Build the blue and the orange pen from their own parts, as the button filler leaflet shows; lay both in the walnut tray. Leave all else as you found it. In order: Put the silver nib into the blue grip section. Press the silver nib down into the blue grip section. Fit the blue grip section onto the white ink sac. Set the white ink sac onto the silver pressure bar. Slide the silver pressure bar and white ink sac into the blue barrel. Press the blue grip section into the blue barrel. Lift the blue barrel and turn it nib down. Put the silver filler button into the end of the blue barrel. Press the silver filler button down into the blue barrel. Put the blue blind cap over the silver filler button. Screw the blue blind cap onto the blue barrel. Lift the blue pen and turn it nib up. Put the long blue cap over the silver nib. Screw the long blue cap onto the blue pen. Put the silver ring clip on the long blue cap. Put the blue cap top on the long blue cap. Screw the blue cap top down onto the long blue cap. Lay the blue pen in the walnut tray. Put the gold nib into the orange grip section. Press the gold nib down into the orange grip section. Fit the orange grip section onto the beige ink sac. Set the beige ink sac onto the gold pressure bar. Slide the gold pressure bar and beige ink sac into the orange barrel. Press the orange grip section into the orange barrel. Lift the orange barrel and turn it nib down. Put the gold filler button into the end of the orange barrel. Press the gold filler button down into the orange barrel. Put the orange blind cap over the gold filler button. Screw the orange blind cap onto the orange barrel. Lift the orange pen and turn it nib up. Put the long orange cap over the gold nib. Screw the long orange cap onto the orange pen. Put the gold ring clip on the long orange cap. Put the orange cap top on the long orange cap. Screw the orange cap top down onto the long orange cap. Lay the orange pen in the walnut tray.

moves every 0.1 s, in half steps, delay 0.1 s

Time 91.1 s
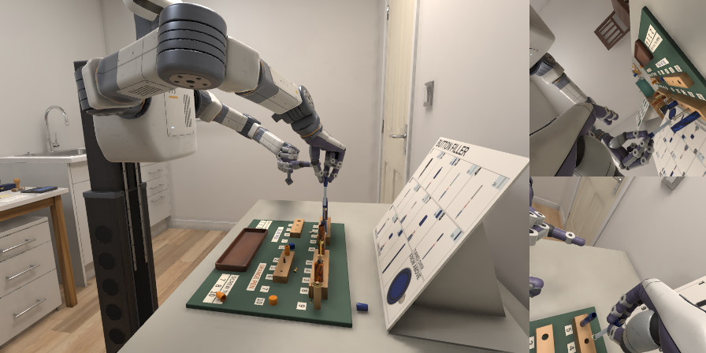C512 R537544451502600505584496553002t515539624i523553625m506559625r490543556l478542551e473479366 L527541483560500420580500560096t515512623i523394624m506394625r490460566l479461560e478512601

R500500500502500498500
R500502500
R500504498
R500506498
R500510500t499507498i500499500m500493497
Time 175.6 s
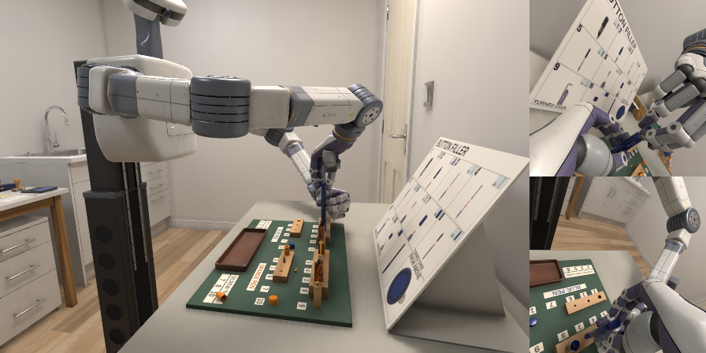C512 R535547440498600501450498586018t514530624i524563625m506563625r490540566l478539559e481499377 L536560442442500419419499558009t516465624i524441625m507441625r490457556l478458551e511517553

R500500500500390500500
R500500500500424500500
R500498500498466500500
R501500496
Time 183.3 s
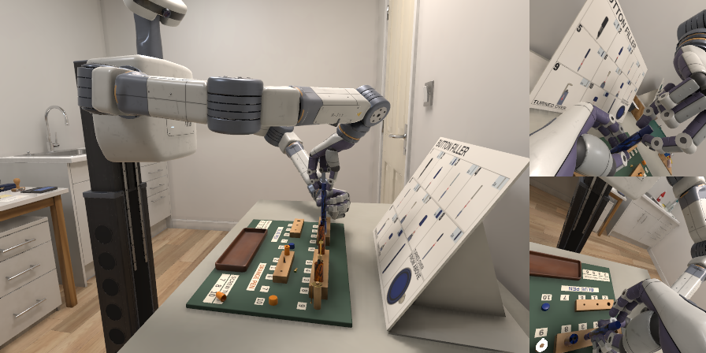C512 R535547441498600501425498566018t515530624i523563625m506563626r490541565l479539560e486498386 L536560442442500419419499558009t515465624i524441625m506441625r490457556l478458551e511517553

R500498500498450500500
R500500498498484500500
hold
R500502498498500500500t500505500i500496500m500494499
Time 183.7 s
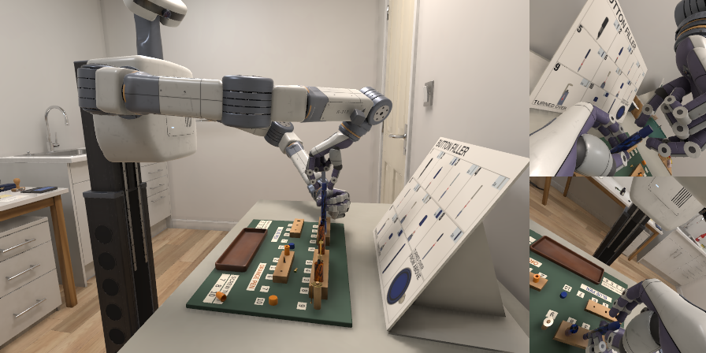C512 R535547441498600501408498538018t515530624i523563625m506563626r490541565l479539560e490496397 L536560442442500419419499558009t515465624i524441625m506441625r490457556l478458551e511517553

hold
Rt500505500i500496500m500494500
Rt501500500i500496500m500496500
Rt500499500i500496500m500495500
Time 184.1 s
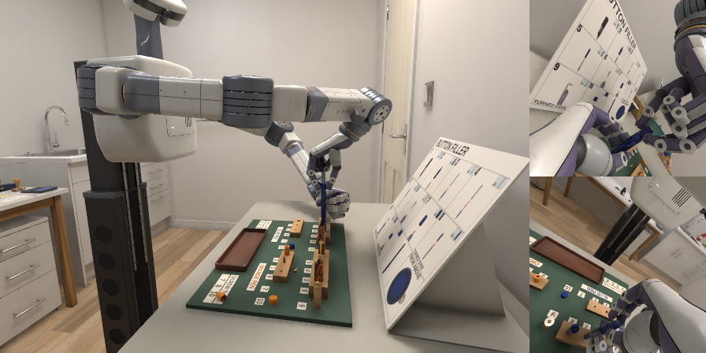C512 R535547441498600500408498538009t515534625i523559625m506557625r490541565l479539560e490496397 L536560442442500419419499558009t515465624i524441625m506441625r490457556l478458551e511517553

R500500500i500495500m500499500
Ri500495500
Ri500495500
Rt501505499i500500499m500497499
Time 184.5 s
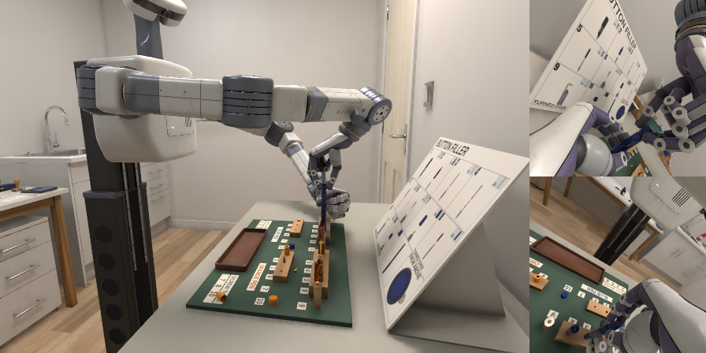C512 R535547441498600500408499538008t515532625i524554626m506556626r490541565l479539560e490496397 L536560442442500419419499558009t515465624i524441625m506441625r490457556l478458551e511517553

Rt501510497i499498498m500495498r500500499l500500498
Rt501509498i499499499m500496499r500500497
Rt501509498i499497499l501500497
R500500500500520500500m500496498r500500497e494498483
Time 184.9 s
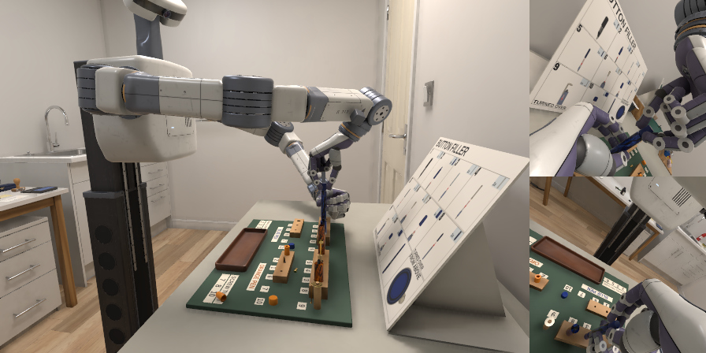C512 R535547441498600500408499538006t515534624i523555625m506555626r490541564l478539558e490496397 L536560442442500419419499558009t515465624i524441625m506441625r490457556l478458551e511517553

R500500500498560500500r500500497l501501498
R500500498498592500500t501508497i499496498l500500498e464510416
R500500498500606500500t501510497i499495498m500495498r500500497l500500498
R500500498500610498500t501511496l500500498
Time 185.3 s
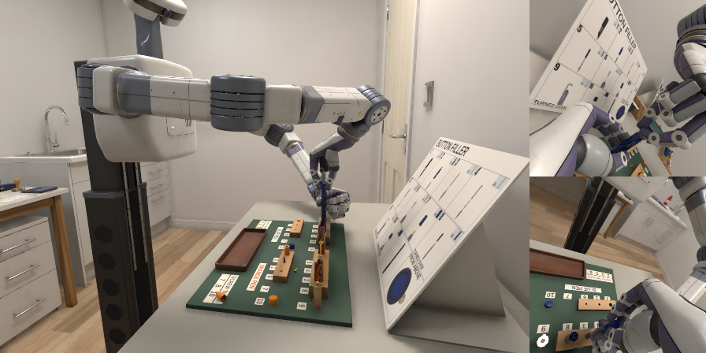C512 R535547441498600499435500576005t515535624i523554625m506555625r490540561l479540555e487497388 L536560442442500419419499558009t515465624i524441625m506441625r490457556l478458551e511517553

R500500500500608498500r500501497l500501498e439502406
R500498500500606500500m499494497l500501498
R500498500500602500500r500501498l500501498
R500500500500598498500e453476445
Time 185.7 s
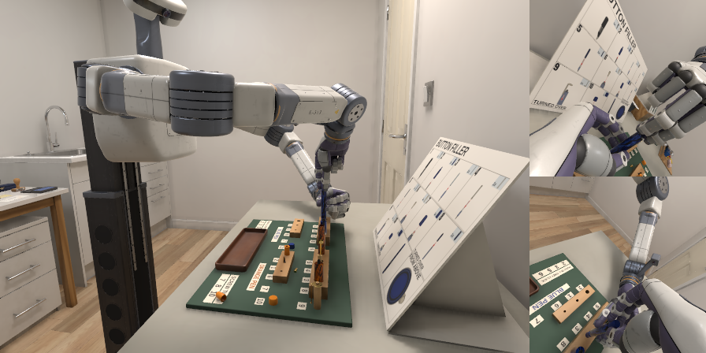C512 R535547441498600499506501600005t515535624i524554625m506555625r490541558l478541552e475498369 L536560442442500419419499558009t515465624i524441625m506441625r490457556l478458551e511517553

R500498500500590498500
R498498502500582498500t501510497i499494498r500501499l500501499
R500498502500580500500
R500498502500582500500
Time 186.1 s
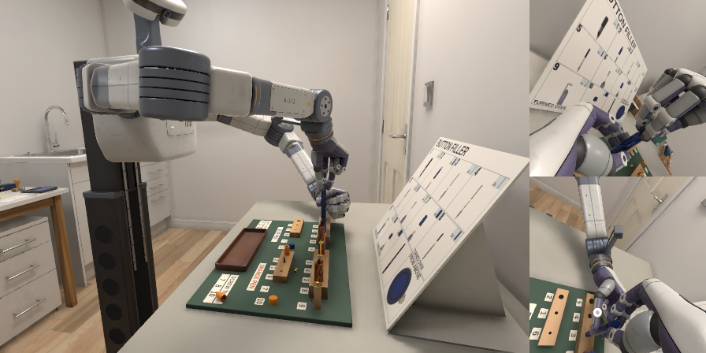C512 R535547441499600500564501577004t515535624i524554625m506555625r490542556l478542551e467492360 L536560442442500419419499558009t515465624i524441625m506441625r490457556l478458551e511517553

R500498500498584500500
R500500500498590500500
R502500500498598500500
R502500502498604500500
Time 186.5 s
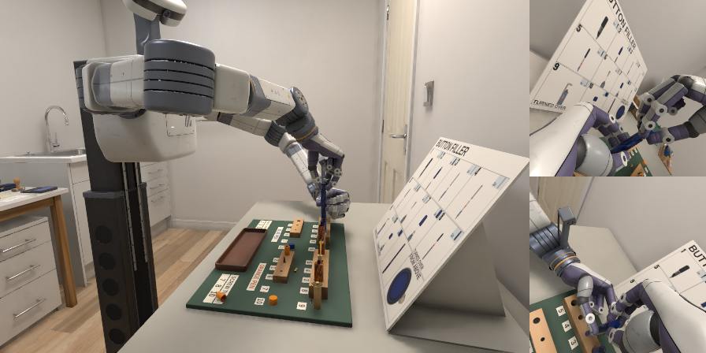C512 R535547440498600500599502515004t515535624i524554625m506555625r490542556l478542551e471491364 L536560442442500419419499558009t515465624i524441625m506441625r490457556l478458551e511517553

R502498502498606500500
R500498500498608502500
R500498500496606501500t501509498i499496499m500495498r500501500e556512585
R500500502496574501500t500504499i499498499m500498499
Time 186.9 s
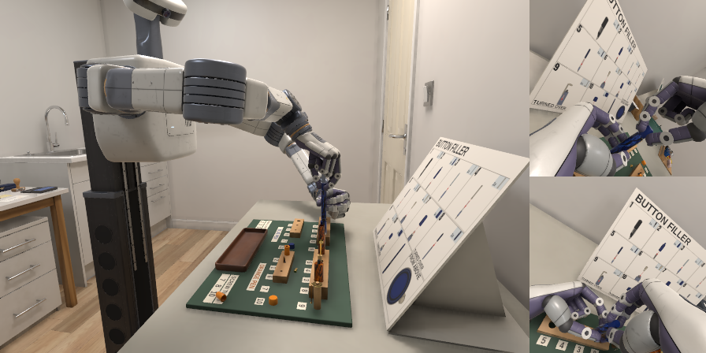C512 R535547441499600501587502450004t515535624i524554625m506555625r490542556l478542551e479494374 L536560442442500419419499558009t515465624i524441625m506441625r490457556l478458551e511517553

Rt500499500i500501500m500501500r500499500
Rt500497500i500503500m500503500r500499500
R498498498t500496500i500505500m500504500
Rt501495500i500508500m500507500r500499504l500499503
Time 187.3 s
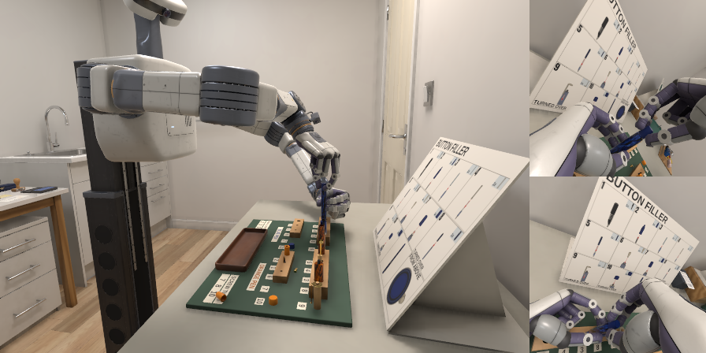C512 R535547441499600500573501432009t514533624i524556625m506557626r490542556l478542551e484495382 L536560442442500419419499558009t515465624i524441625m506441625r490457556l478458551e511517553

Rt501498500r500499503
Ri500504500r500499507l501498506 Lt501480492
Rt500501500l500499503
R500502500500472500500l500500503
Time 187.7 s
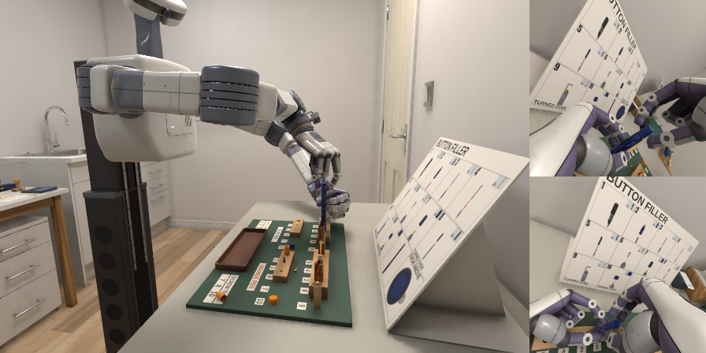C512 R535547441498600500573501432019t515530624i524563625m506564626r490540563l478540556e484495382 L536560442442500419419499558009t515465624i524441625m506441625r490457556l478458551e511517553

R500502500502436500500r500500502l500500502
R498500498502416500500r500500502e456484429
R498498498502408500500l501499502
R500500498502408500500
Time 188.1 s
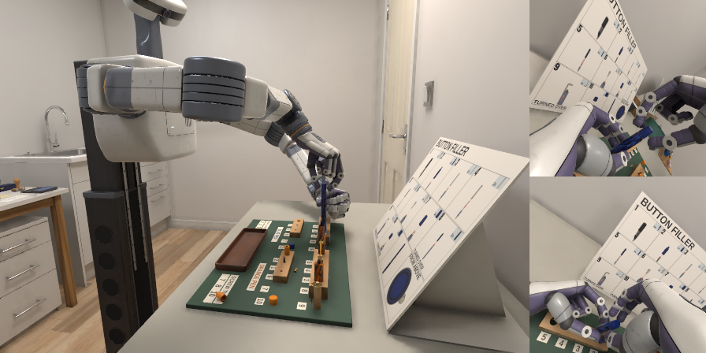C512 R535547441498600499596501472018t515530624i524563625m506564626r490540565l478540558e479493373 L536560442442500419419499558009t515465624i524441625m506441625r490457556l478458551e511517553

R500500500502410500500r500500501e453494447
R500500500502410500500
R500500498504410501500
R500500498504438499500
